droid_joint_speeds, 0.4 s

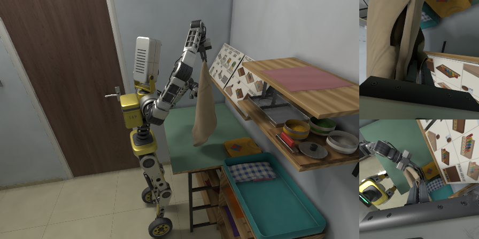R joints 148 13 -99 55 129 -108 161, 415 -67 1460, 29 13 -95, 90 -38 22, 4. L joints 45 15 -30 117 57 -70 -2, 466 -45 1183, 42 -84 -34, 89 45 0, 12. Torso joints 480. Base. Camera -101 -1217 1826, 24 81 -53, 95 -31 -5

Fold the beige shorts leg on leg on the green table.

[0.00, 0.00, 0.00, 0.00, 0.00, 0.00, 0.00, 0.95, 0.00, 0.00, 0.00, 0.01, -0.01, 0.00, 0.01, 0.89, 0.000, 0.000, 0.000, 0.000]
